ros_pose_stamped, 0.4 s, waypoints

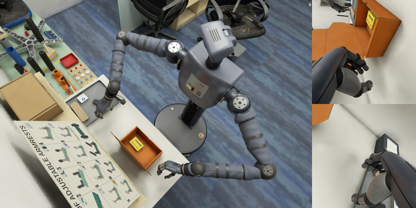R 535 -329 853, 0 0 -100, 100 1 0, 65, tips 15 7 124, 21 87 125, 4 87 125, -12 88 121, -28 90 109. L 533 196 857, 67 -1 -74, -2 100 -4, 23, tips 15 -28 124, 21 -66 125, 4 -66 126, -12 -67 122, -28 -70 110. Base. Camera 722 204 2015, -36 -28 -89, -71 70 7
right_pose: {position: {x: 0.5352, y: -0.3291, z: 0.8525}, orientation: {x: 0.705, y: 0.709, z: 0.000, w: 0.001}}
right_gripper: {position: 0.0653}
right_thumb: {thumb_x: 0.0153, thumb_y: 0.0067, thumb_z: 0.1244}
right_index: {index_x: 0.0213, index_y: 0.0867, index_z: 0.1252}
right_middle: {middle_x: 0.0038, middle_y: 0.0874, middle_z: 0.1253}
right_ring: {ring_x: -0.0121, ring_y: 0.0877, ring_z: 0.1214}
right_little: {little_x: -0.0276, little_y: 0.0898, little_z: 0.1090}
left_pose: {position: {x: 0.5329, y: 0.1956, z: 0.8566}, orientation: {x: -0.017, y: 0.933, z: -0.013, w: 0.359}}
left_gripper: {position: 0.0234}
left_thumb: {thumb_x: 0.0152, thumb_y: -0.0276, thumb_z: 0.1243}
left_index: {index_x: 0.0211, index_y: -0.0660, index_z: 0.1254}
left_middle: {middle_x: 0.0039, middle_y: -0.0661, middle_z: 0.1256}
left_ring: {ring_x: -0.0123, ring_y: -0.0672, ring_z: 0.1216}
left_little: {little_x: -0.0278, little_y: -0.0695, little_z: 0.1096}
base: {forward: 0.0000, left: 0.0000, turn_left: 0.000}

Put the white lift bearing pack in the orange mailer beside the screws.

right_pose: {position: {x: 0.5506, y: -0.4714, z: 0.8503}, orientation: {x: 0.708, y: 0.706, z: 0.000, w: 0.001}}
right_gripper: {position: 0.0658}
right_thumb: {thumb_x: 0.0154, thumb_y: 0.0071, thumb_z: 0.1244}
right_index: {index_x: 0.0212, index_y: 0.0861, index_z: 0.1252}
right_middle: {middle_x: 0.0038, middle_y: 0.0878, middle_z: 0.1253}
right_ring: {ring_x: -0.0120, ring_y: 0.0878, ring_z: 0.1214}
right_little: {little_x: -0.0276, little_y: 0.0897, little_z: 0.1091}
left_pose: {position: {x: 0.5327, y: 0.1956, z: 0.8565}, orientation: {x: -0.017, y: 0.933, z: -0.013, w: 0.359}}
left_gripper: {position: 0.0235}
left_thumb: {thumb_x: 0.0153, thumb_y: -0.0273, thumb_z: 0.1244}
left_index: {index_x: 0.0211, index_y: -0.0660, index_z: 0.1258}
left_middle: {middle_x: 0.0037, middle_y: -0.0658, middle_z: 0.1249}
left_little: {little_x: -0.0278, little_y: -0.0694, little_z: 0.1096}
base: {forward: 0.0001, left: 0.0000, turn_left: 0.000}
